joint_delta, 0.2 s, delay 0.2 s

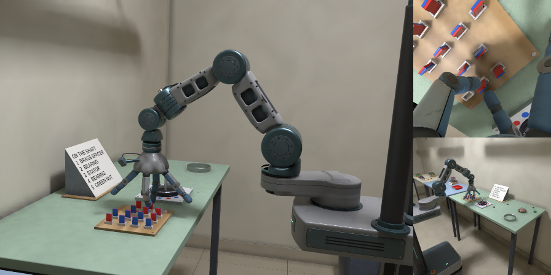R joints -14 14 29 103 0 48 88, 617 38 45, 0 0 -100, 3 -100 0, 15, tips 0 -17 158, 124 0 138, 0 17 158, -124 0 138. Torso joints 569. Base. Camera 186 1176 456, 22 -96 -16, -97 -23 5

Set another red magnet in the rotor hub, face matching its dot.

R500500507506500485498497t500503500i500500500m500497500r500500500
